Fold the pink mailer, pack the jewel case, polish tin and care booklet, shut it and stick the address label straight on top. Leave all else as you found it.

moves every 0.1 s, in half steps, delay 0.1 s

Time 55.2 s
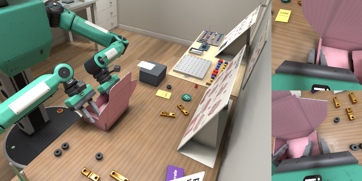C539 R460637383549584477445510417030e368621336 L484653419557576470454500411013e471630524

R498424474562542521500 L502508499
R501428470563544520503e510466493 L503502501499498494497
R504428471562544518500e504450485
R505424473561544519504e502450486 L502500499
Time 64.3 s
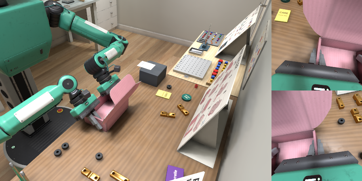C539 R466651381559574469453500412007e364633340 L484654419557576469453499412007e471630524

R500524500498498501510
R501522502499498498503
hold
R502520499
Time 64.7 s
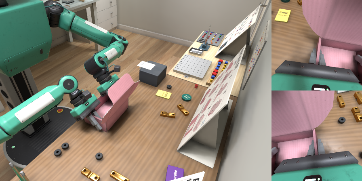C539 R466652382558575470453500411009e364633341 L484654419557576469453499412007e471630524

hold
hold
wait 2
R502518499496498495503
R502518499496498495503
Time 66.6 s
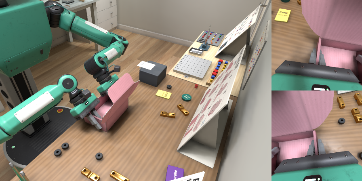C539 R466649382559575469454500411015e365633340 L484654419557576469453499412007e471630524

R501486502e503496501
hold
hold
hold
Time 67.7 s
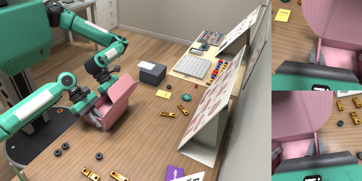C539 R466648382560574469454500411015e365632341 L484654419557576469453499412007e471630524

R487470506501498502511 L496484497499496494519
R478454509502498504500 L482440504498496496500e512476488
R467444501504498507508 L469400519501502502508e520456495
R457446459505498511500 L492404546510526506500e522444540
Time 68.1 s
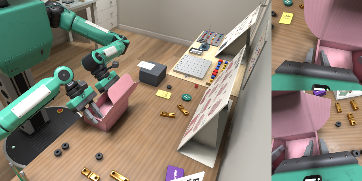C539 R462639382558576471456500410034e366628338 L481642420557577471454500411034e473625522

R457456412507498514510 L525428568521550510509
R478466391506496517500 L550448575525562510500
R504470386507494519508e472466474 L565458568525566510508
R542484399509494518500 L583474555526566512500
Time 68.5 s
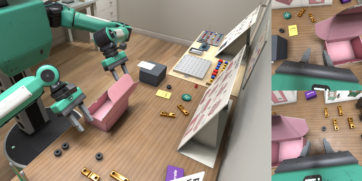C539 R457631361549584477459499409052e356620330 L490630435537586465421509440051e476612542

R575498412508496516510 L596490542526564512508
R594506423506496517500 L602500535525562510500
R602506435505496515521 L603502532522560509509
R608508467504496513500e606470557 L604504529522558509500
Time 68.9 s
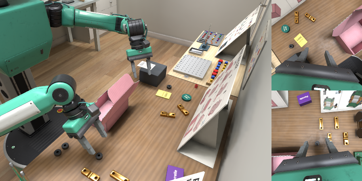C539 R477631343538591484462500407082e369612334 L512629443512594470401508485068e477605544

R615514499503496512523 L603508528522554509510
R614516520503498510500 L598512523521548506500
R607514528503498510500 L594512519518544505500
R571510523 L562508512513530503500
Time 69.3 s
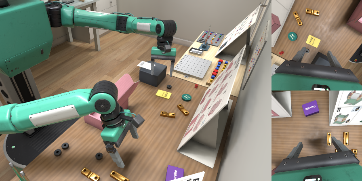C539 R499634344530595489464500407105e388606347 L532631447498598480402502519078e479600534

R526502512 L522502505506512499500
R499498503
hold
R498500501500500500500
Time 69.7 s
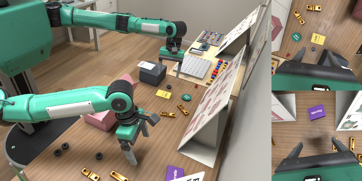C539 R505635346529595489465500406105e397602356 L538632448495599485404500529078e480597525

hold
B501500500
B508500500
B520501500
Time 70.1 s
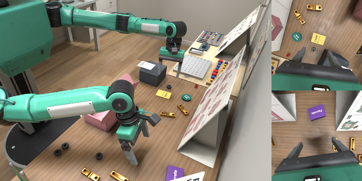C539 R506635346529595489465500406105e398602356 L538632448495599485404500528078e480597525

B531501501
R504508498 B537501501
B540502501
B540502501
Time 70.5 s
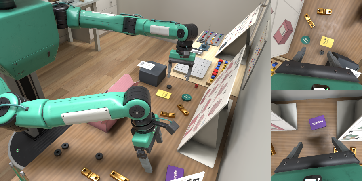C539 R521636339529595489465500406105e413602349 L553633441495599485404500528078e495597518

B535501501
B525501500
B514501500
hold
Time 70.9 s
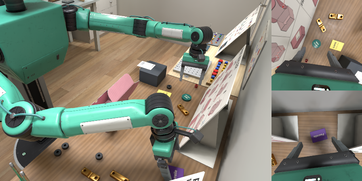C539 R531636334529595489465500406105e422602344 L563633436495599485404500528078e504597514

hold
hold
hold
hold
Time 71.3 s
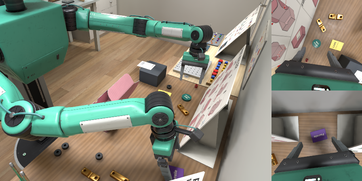C539 R531635335529595489465500406105e423602344 L563632437496599485404500528078e505597514

hold
hold
hold
hold
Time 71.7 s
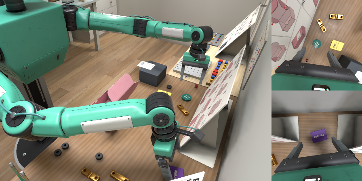C539 R531635335529595489465500406105e423602344 L563632437495599485404500528078e505597513

hold
R514526482500498500492
R526556467500494500488
R519576475
R505578491499498498496
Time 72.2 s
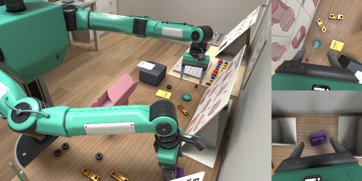C539 R535643330529595490468500405093e427602349 L563632437495599485404500528078e505597513

R496554500499500498500
R493522499500500500480
R496502500500500500500
hold
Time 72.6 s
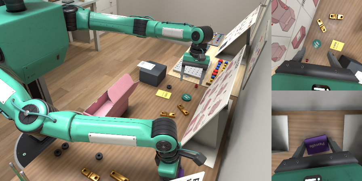C539 R536653330529595490468500405075e427606350 L563632436495599485404500528078e505597513

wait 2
R496500500500500500490
R496494500
R496462500
R498426501
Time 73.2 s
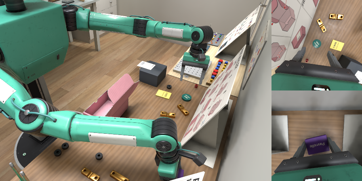C539 R536652330529595490468500405074e427604350 L563632437495599485404500528078e505597513

R496406502
R495414503
R496448500
R498482501
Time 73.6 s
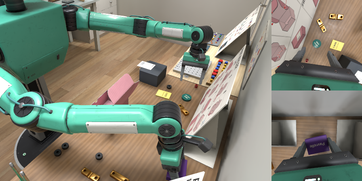C539 R535634330529595490468500405074e427596349 L563632437496599485404500528078e505597513

hold
hold
hold
hold
R493496499
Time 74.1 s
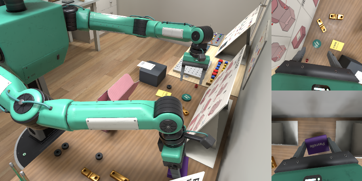C539 R536634330529595490468500405074e428596349 L563632437495599485404500528078e505597513

R491496500
hold
hold
R462496509e471530467
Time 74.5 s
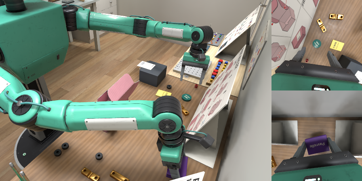C539 R535634330529595490468500405074e427596348 L563632436495599485404500528078e505597513

R427494520500502500500e436554433
R409496518
R396496524
R383496530503502501500
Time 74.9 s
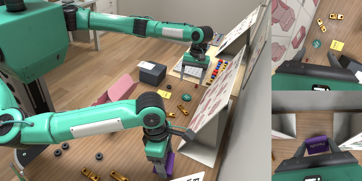C539 R523633333529595489467499406074e416605336 L563632436495599485404500528078e505597513

R376496533e413544444
R498502496500500500500 L497500495
L497500493
hold
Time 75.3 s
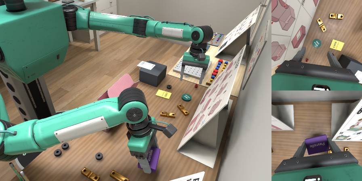C539 R514633336530595489467500406074e408608330 L563632436495599485404500528078e505597513

hold
R497498499
hold
R497498499e499478494
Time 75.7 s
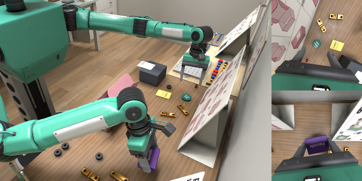C539 R514632336530595489467500405074e408608330 L563632436495599485404500528078e505597513

Re495456485
R497502499
hold
hold
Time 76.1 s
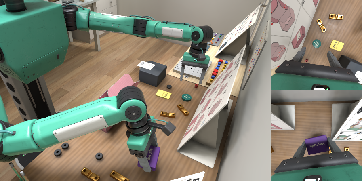C539 R514633336530595489467500405074e408608330 L563632436495599485404500528078e505597513

hold
hold
R497498499 L497496499
R497488499e504488505 L497486499e501488493
R497472499e504472503 L497470499e501472493
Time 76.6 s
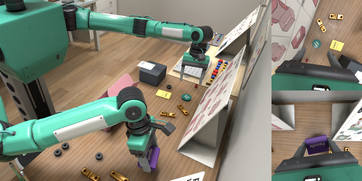C539 R514633336530595489467500405074e408608330 L563632436495599485404500528078e505597513

R497454499e504460503 L496454500e500460491
R496446500e506456504 L496446502e500456491
R496452502e506458504 L496450502e499458489
R498460501e504460505 L498460501e499462489
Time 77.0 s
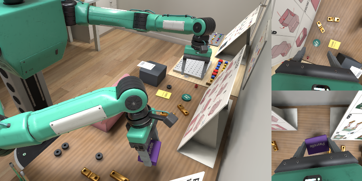C539 R514623336530595489467500405074e408600329 L563622436496599485404500528078e505589513

R498468501e504464505 L497470499e500464491
Re504480505 L497484499e499478494
hold
hold
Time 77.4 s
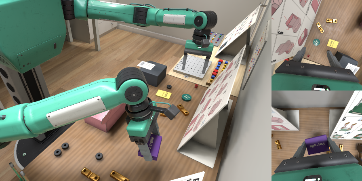C539 R514618336530595489467500405074e408593330 L563617436496599485404500528078e505582513

L498496501
hold
hold
R498496501e503478496
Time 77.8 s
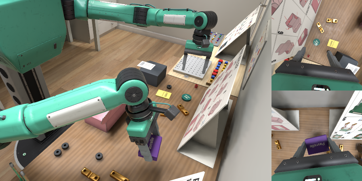C539 R514618336530595489467500405074e408593330 L563617436495599485404500528078e505582513

Re496454487
Re495446485
Re498442487
Re497440490
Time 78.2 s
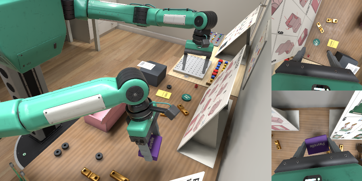C539 R514618336530595489467499405074e406582326 L563617436495599485404500528078e505582513

Re500444496
Re501446497
Re503444501 Le500498491
Re503442505
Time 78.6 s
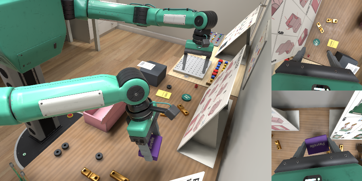C539 R514618336530595489467499405074e405569324 L563617436495599485404500528078e505582513

Re504444509
R498494501e507460510
Re506480508
hold
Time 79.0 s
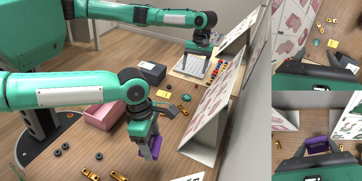C539 R514618336530595489467499405074e405559325 L563617436495599485404500528078e505582513

R497498499
hold
hold
R448508512
R400518524500502500500
